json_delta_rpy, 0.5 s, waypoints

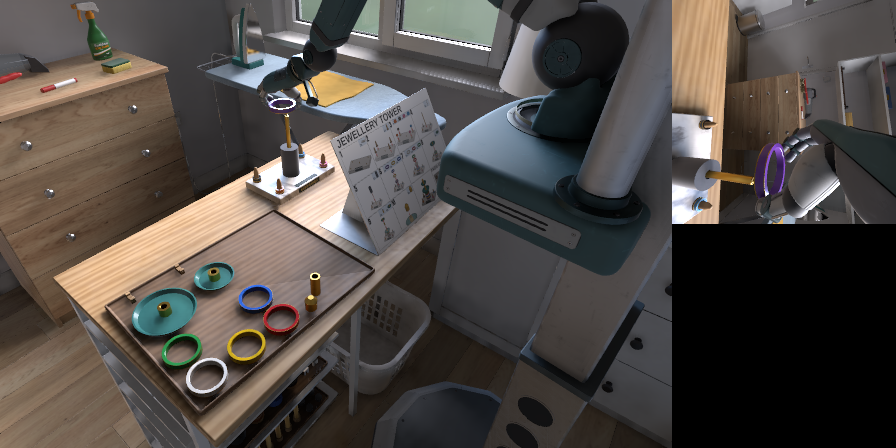R 753 -25 1083, 42 -46 -78, 80 60 7, 65, tips 16 6 124, 24 89 125, 6 83 125. Base. Camera -139 668 1534, 56 -56 -61, -71 -71 0

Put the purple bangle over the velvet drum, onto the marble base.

{"arm": {"position": {"x": 15.3, "y": -22.8, "z": -8.9}, "rotation": {"roll": 0.0, "pitch": 0.1, "yaw": -1.4}, "grip": 0.52, "thumb": {"thumb_x": 0.9, "thumb_y": 10.1, "thumb_z": -0.1}, "index": {"index_x": -1.0, "index_y": -8.0, "index_z": 0.1}, "middle": {"middle_x": 0.1, "middle_y": -3.2, "middle_z": -0.1}}}
